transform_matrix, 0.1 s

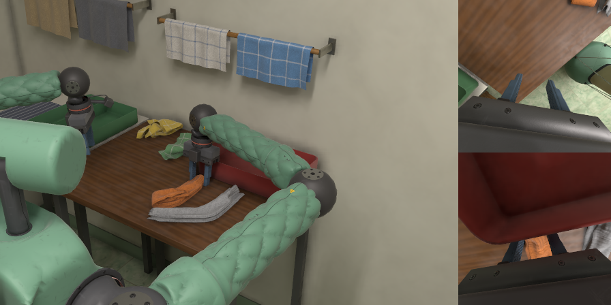R 789 160 13, -12 0 -99, 0 -100 0, 45. L 579 421 142, 5 -7 -100, -83 -56 0, 50. Camera -357 -710 903, 73 48 -48, 56 -83 2
right matrix: 0.993 0.000 -0.116 0.789 0.000 -1.000 0.000 0.160 -0.116 0.000 -0.993 0.013; gripper: 0.045
left matrix: 0.559 -0.827 0.049 0.579 -0.825 -0.562 -0.069 0.421 0.085 -0.001 -0.996 0.142; gripper: 0.050

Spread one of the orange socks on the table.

right matrix: 0.993 0.000 -0.118 0.789 0.000 -1.000 -0.001 0.159 -0.118 0.001 -0.993 0.011; gripper: 0.038
left matrix: 0.559 -0.828 0.049 0.579 -0.825 -0.561 -0.070 0.421 0.085 -0.001 -0.996 0.142
